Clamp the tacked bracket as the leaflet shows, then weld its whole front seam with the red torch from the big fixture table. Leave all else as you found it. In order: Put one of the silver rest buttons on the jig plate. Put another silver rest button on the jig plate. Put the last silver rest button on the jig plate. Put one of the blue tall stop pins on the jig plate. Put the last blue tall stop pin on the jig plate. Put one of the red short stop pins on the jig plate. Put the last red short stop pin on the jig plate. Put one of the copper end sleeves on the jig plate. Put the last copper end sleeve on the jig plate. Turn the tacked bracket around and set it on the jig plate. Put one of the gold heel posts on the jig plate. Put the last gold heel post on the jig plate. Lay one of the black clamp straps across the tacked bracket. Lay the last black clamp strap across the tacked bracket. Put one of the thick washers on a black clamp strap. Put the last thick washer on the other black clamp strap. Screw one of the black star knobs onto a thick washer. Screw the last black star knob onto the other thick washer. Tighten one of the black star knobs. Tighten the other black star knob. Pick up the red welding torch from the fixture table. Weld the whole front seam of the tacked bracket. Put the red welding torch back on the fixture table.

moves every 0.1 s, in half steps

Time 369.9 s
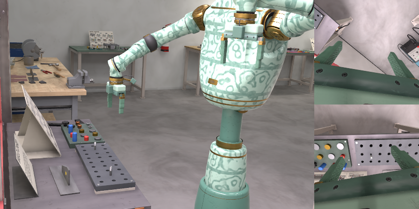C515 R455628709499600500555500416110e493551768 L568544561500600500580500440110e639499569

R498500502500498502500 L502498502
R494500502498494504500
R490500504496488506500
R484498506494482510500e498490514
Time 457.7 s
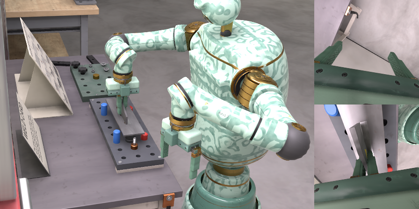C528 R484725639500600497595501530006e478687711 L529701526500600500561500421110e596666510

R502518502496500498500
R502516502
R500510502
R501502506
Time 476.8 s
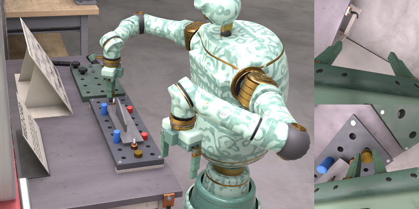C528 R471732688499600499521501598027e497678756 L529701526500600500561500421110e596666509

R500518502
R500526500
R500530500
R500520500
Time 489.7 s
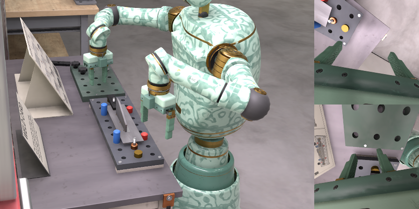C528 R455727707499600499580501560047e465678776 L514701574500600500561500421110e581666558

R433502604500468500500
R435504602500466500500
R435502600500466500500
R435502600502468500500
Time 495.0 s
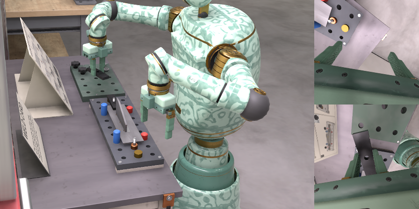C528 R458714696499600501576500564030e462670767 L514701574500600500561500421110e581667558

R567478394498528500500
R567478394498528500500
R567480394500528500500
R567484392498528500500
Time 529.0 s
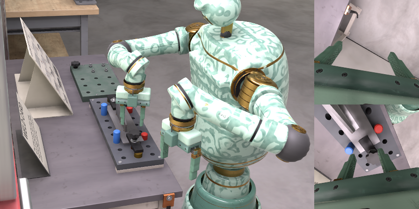C528 R493718613499600498600501499053e479683680 L529701525500600500561500421110e596667509

R450498613500458498500
R448504615502454498500
R450506615502454500500
R450506615502454500500
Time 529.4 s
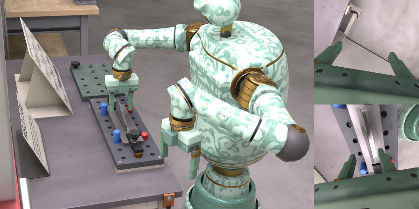C528 R483719638499600498595501532053e476680706 L529701525500600500561500421110e596667509

R450508617502454500500
R448508617502454498500
R450506615502454498500
R450506613502456500500
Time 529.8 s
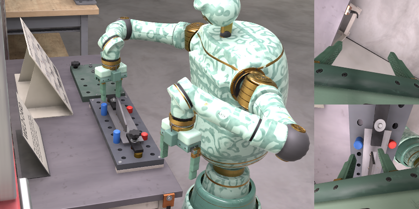C528 R472721662501600499579500562053e481677731 L529701525500600500561500421110e596667509

R450506615500456500500
R448506617500454500500
R450506615502454500500
R450506613502456502500
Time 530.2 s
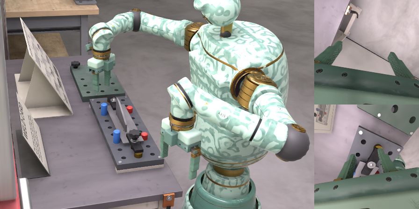C528 R461722687501600500554500584053e492673750 L529701525500600500561500421110e596667509

R448506613500454502500
R450506613500454500500
R448506615502454500500
R448506613502454502500
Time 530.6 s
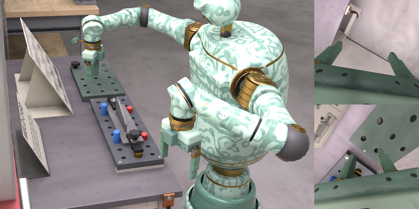C528 R450724711501600500523500597053e502672760 L529701525500600500561500421110e596667509

R450508611500454502500
R448506613500454502500
R448506615500454502500
R448506615502456502500
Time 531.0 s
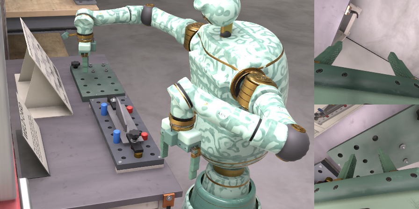C528 R439725736500600500489500599053e506671764 L529701525500600500561500421110e596667509

R448508613502454502500
R448514611502454502500
R446520613500454502500
R453520601500458502500
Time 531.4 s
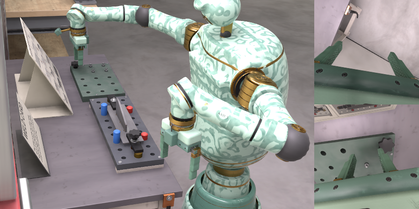C528 R429729760500600500457500590053e502672761 L529701525500600500561500421110e596667509

R463516578502468504500
R474510550502478504500
R488504521
hold
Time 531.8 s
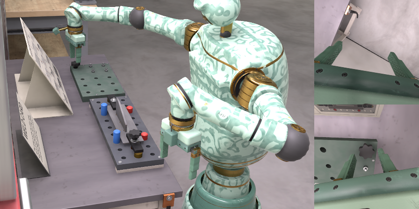C528 R425731769499600500446499584053e497673756 L529701525500600500561500421110e596667509

R498500498
hold
hold
R500508500
R500520500
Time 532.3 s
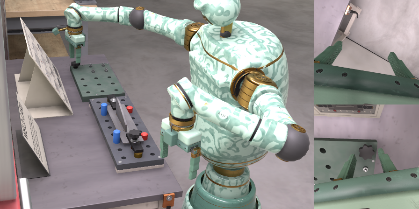C528 R424731769498600501446499584053e496673755 L529701525500600500561500421110e596667509

R500530500
R500534500
R502524500
R502508502500500500460
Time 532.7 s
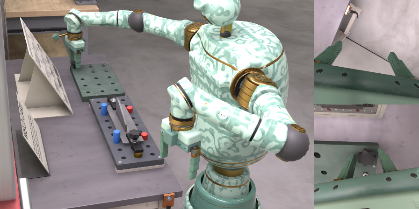C528 R424738769499600501446499584053e496676755 L529701525500600500561500421110e596667509

R502498502500502500460
R500498500500500500462
R500500500500500500500
R500496500
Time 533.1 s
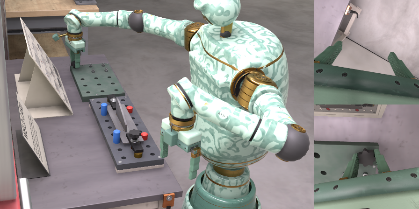C528 R424738769499600500446499584037e496676754 L529701525500600500561500421110e596667509

R500482500
R503468494500496500500
R519462466500474500500
R538464434500448498500 L500500504500500500460
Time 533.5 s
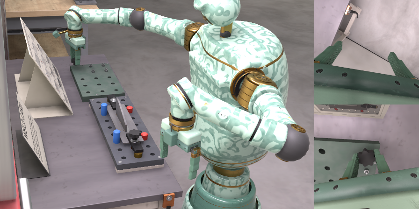C528 R425732766498600501440499580037e498673757 L529701525500600500561500421110e596667509

R552470411500428498500 L492500523500496500460
R559480398498418498500 L482502548500492500460
R559486396498416496500 L471506575500488500481
R559488396498416496500 L462508596500486500500
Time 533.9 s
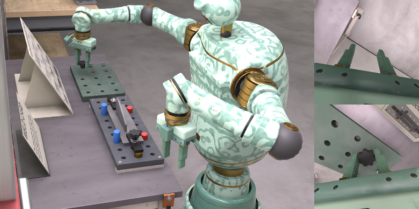C528 R437728746498600501406498535037e507671765 L525702535500600499565499424053e589665508

R559488396498416498500e509490507 L457512606500484500500
R561488394498414498500 L457516608500484502500
R561486392498412498500 L459520608502484502500
R561488394500414498500 L459524606502484502500
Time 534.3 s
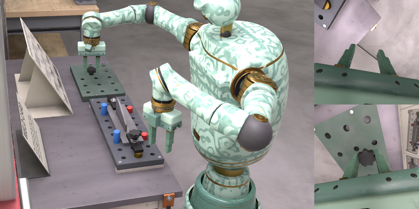C528 R449725724498600501404498473037e509670766 L516705557500600499574499432053e570662511

R561488392500414498500 L457524606502484500500
R559488394498414498500 L457524606502484500500
R557488395498414498500 L459526604502484502500
R559488392498414498500 L459530606502484502500
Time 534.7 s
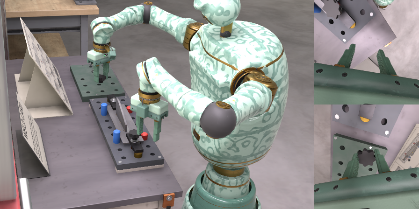C528 R461723701498600500438499421037e503668761 L507710580501600499581499442053e548659521

R561490392500414498500e451482450 L459534604502484502500e410510566
R557494398498418498500e451480444 L461534598500484502500e420516567
R549502415498430498500 L469530583502486502500
R536510436498446500500 L477524562502490502500
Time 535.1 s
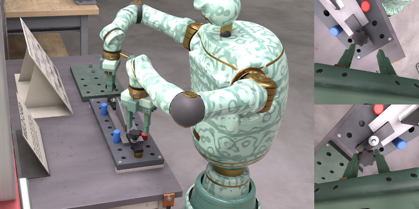C528 R472722680499600500492500400037e492665750 L499718600501600499587499451053e531661536

R521508466498470500500 L487512533
R509502487
hold
hold
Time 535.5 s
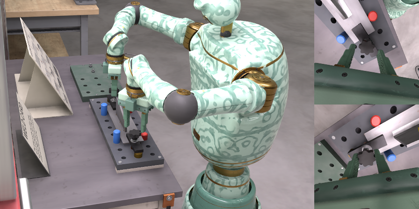C528 R475723676499600499505499400037e490665748 L497719604500600500588500453053e528662539

hold
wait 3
L502498498
R500500500
hold
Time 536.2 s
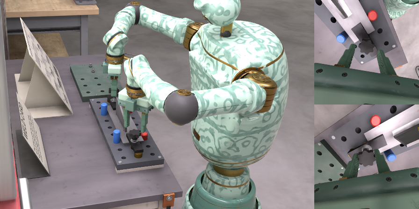C528 R475723676499600499505499400037e490665748 L497719604500600500588500453053e528662539

hold
R504506500 L502514502
R506514499 L502528502500500502500
R504516500 L502534502
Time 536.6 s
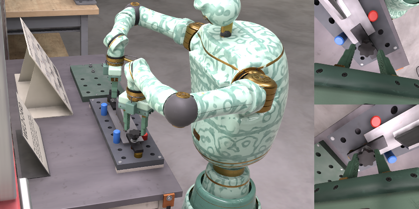C528 R475725676499600499505499400037e490666747 L497723604499600500588501453053e528664539

R502514500 L502530502
L502518502
R502502500
hold
hold
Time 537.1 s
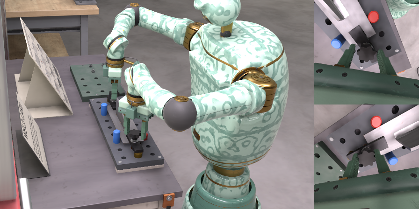C528 R475726676499600499505499400037e490667747 L498726604499600500588501453053e528667539

L500498500500500502460
L500498500500500502460
L500498500500500500462
hold
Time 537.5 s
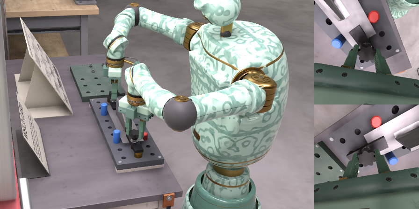C528 R475726676499600499505499400037e490667747 L498726604499600500588501453037e528667539

R500502500500526500500 L502500500500524500500
R500502500500574500500 L502502500500568500500e500530498
R500502500500608500500 L502502500498602500500
R500502500500622498500 L500504500498612500500
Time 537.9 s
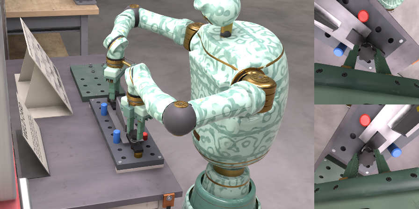C528 R475726676499600499460499408037e490669747 L498726604499600500561501420037e528671539

R500502502500624500500 L500504500500614500500e500544502
R500502502500622500500 L500502500500614500500
R500502502500622498500 L500502502498614500500e501546506
R500502502500622500500 L500502502498612502500
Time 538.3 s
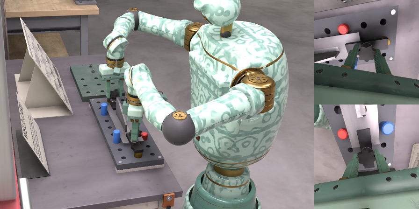C528 R475727675499600499404499473037e490672747 L498726604499600500482500402037e528680539

R500502502500624500500 L500502502500614502500
R502502502500620498500 L500502504500614502500e501542510
R502502502500622500500 L500502504498616502500
R502502502500622500500 L500502504500614502500e501546514
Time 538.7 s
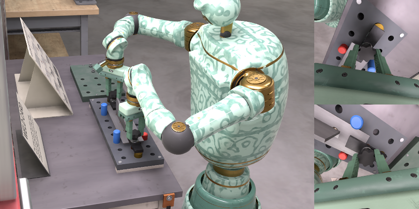C528 R475727675499600500419499559037e490677747 L498727604500600500415500448037e528688541

R504502502500624500500 L500502504500614502500
R504502502500622500500 L501502506500614502500
R504502502500620500500 L503502506500612502500e503516506
R504502502500620500500 L503502506500612502500e502508502
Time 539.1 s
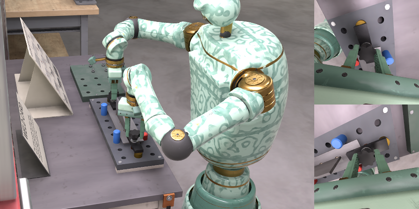C528 R474727676499600500497500600037e490681747 L497727604499600499404500529037e529693543

R504502500500620500500 L503502506500614502500e502506500
R504502500500622500500 L503502506502614502500e502508502
R504502500500620500500 L505502506502614502500e502508500
R504502500500622500500 L505502506502616502500e502506500
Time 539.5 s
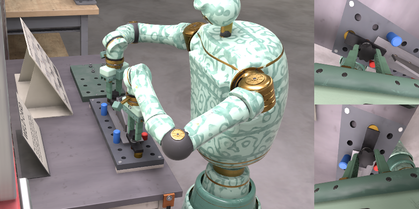C528 R475727676499600500575501566037e490686746 L497727604499600499456500590037e529694543

R504502498500622500500 L504502504502616500500e502506500
R504502498500622500500e502510496 L504502504502614500500e502506500
R502502498500620500500e500502498 L504502504500612500500e502506502
R502502498500622500500 L504502504500614500500e502504500
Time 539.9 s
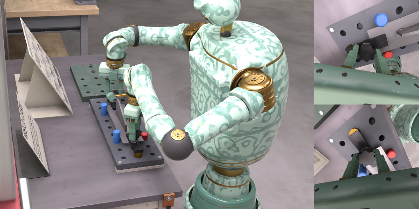C528 R475727676499600499598501483037e491689745 L497727604499600499538501593037e529694543

R502502498500596500500 L504502504500590500500e500500498
R502502498500548500500 L504502502500544500500
L504502502500512500500
hold
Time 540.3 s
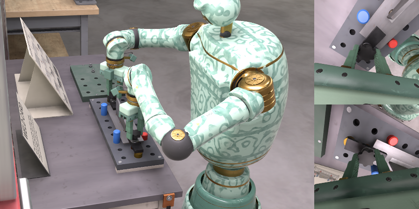C528 R475727676499600499582500442037e491692745 L497727604498600500572501570037e529694543

hold
R500502498500500500513 L504502502500500500513
hold
hold
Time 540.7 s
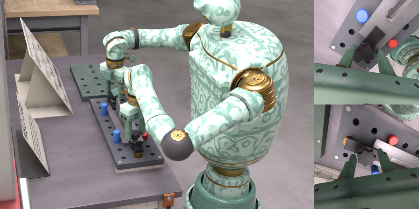C528 R475727676499600499582500442050e491692744 L498727604499600500572501570050e529694543

hold
R502498500500472500500 L502498500500474500500
R502496500500426500500 L500496500500430500500
R500494500500392500500 L500496500500400500500
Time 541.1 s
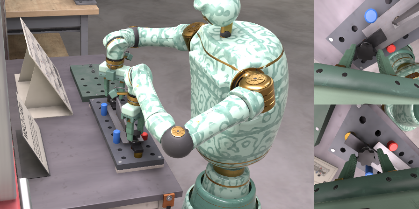C528 R475727676499600500597501474050e491690745 L497727604499600500545501589050e529691542

R500496502500380500500 L500498500502388500500
R502498502500380500500 L502498500502386500500e501466490
R502498500500378500500 L502498500502386500500
R502498500500380500500 L502500500500388500500
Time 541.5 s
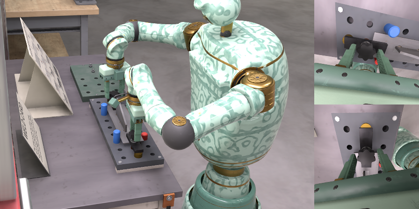C528 R475727676499600500580501560050e490684746 L498727604498600500464499593050e528683540

R500500500498380500500 L500500500500388500500
R500500500498380500500 L500498500500388500500
R500498500500380500500 L500498500502388500500e500466496
R502498500500380500500 L502498498502388500500
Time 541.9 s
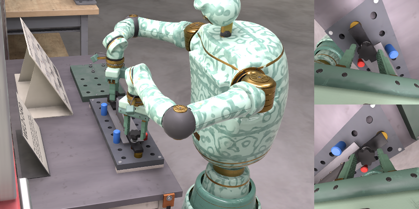C528 R475727676499600500504500600050e490679747 L497727604498600500407498536050e528674539

R502498500500380500500 L502500498502388498500
R500498502500378500500 L500498500500386498500
R500500502498380500500 L502498502500388500500e500468502
R500500500498378500500 L502498500500388500500
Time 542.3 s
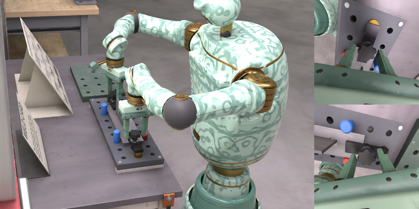C528 R475727676499600499425500566050e490675747 L498727604499600500411499454050e528666539

R502498500500378500500 L502500500502386500500
R502498500500380500500 L500498500502386500500
R500498500500380500500 L500498500500386500500
R500498500500380500500 L500498500500388500500
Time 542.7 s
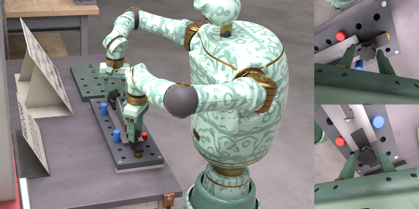C528 R475726676499600500402499483050e490671747 L497727604499600500475499403050e528658541

R500498500500378500500 L502500500502388500500
R502500500500378500500 L502500500502388500500
R502500500500380500500 L502498500500388500500
R502500500500380498500 L500498500500386500500
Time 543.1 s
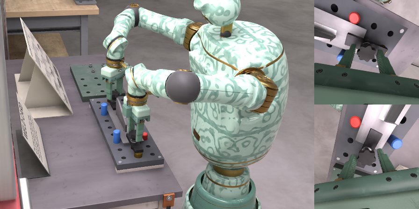C528 R475727676499600500453499412050e490667747 L498727604499600500555500416050e529649543

R500498502500380500500 L500498500502388500500e503466516
R500498500500406500500 L500498498502414500500
R502498500500454500500 L502498500500458500500
hold
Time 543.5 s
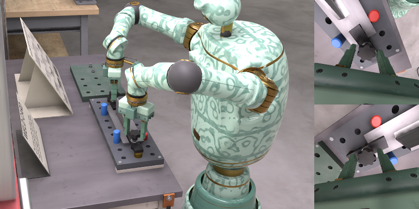C528 R475727676499600500505500400050e490665747 L497726604499600500589501453050e529643546

L502500500500500500500
hold
R500500500500500500460 L502500500500500500460
R500500500500500500460 L500500502500500500460
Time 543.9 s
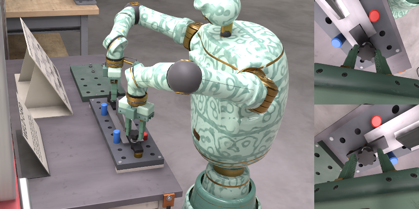C528 R475727676499600500505500400050e490665747 L497727604499600500589501454038e529643546

R502498500500500500460 L502500500500500500462
R502498500
hold
R500500500500500500460
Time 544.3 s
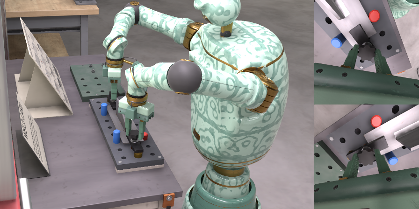C528 R475727676499600500505500400037e490665747 L497727604499600500589501454038e529643546

R502500500500500500490
R502500500500500500490
R502500500500528500490 L502500502500526500500
R502500500500574500500 L502500502500570500500
R502500500500608500500 L502500502500602500500
